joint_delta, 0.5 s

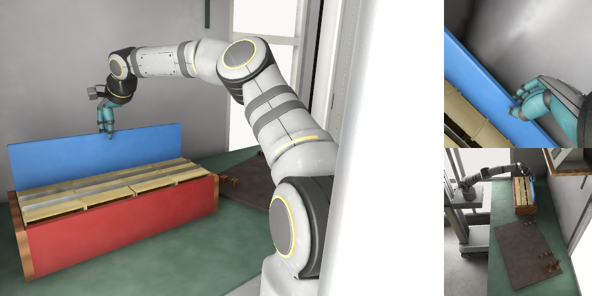R joints 26 51 55 60 -54 48 24, 682 39 225, 5 2 -100, 100 4 5, 7, tips 13 28 105, 20 48 105, 6 47 105. Torso joints 584. Base. Camera -92 271 428, 75 -60 -30, -62 -79 2

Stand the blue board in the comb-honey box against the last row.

R517512510501513487482493t500515495i499494498m499492496 B500500500
